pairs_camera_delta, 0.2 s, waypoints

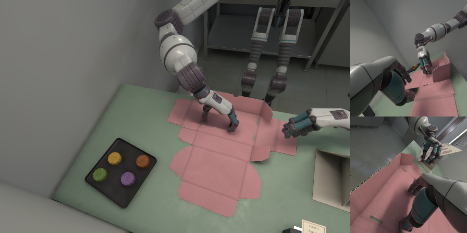R 181 25 865, 5 67 74, 90 28 -32, 90, tips 21 3 153, 30 113 155, 6 113 155. L 419 57 728, -48 52 70, 87 23 43, 30, tips 22 -33 153, 30 -83 155, 6 -83 154. Base. Camera 1654, -14 -55 -82

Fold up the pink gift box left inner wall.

R: position x=+0 y=+4 z=+8 rotation rx=+1.2 ry=-1.0 rz=+1.2 grip=+1 thumb thumb_x=+0 thumb_y=+0 thumb_z=+0 index index_x=+2 index_y=+0 index_z=+0 middle middle_x=+0 middle_y=+0 middle_z=+0 | L: position x=+58 y=+19 z=+36 rotation rx=+1.5 ry=+3.6 rz=+5.4 grip=-1 thumb thumb_x=+0 thumb_y=+0 thumb_z=+0 index index_x=+0 index_y=+1 index_z=+0 | base forward=+0 left=+0 turn_left=+0.0
